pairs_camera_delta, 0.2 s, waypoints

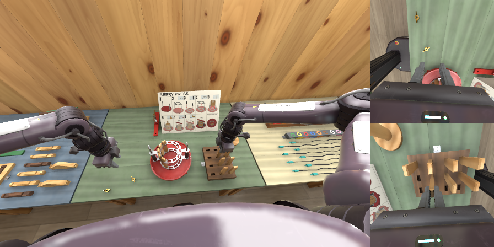R 201 144 691, 0 62 78, 7 78 -62, 9. L -316 173 569, 0 61 79, -7 -79 61, 34. Base. Camera 775, 0 -62 -79

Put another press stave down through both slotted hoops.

R: position x=+1 y=-18 z=-22 rotation rx=+0.1 ry=+0.0 rz=+0.0 grip=-9 | L: position x=+0 y=+0 z=+0 rotation rx=+0.0 ry=+0.1 rz=-0.1 | base forward=+0 left=+0 turn_left=+0.0
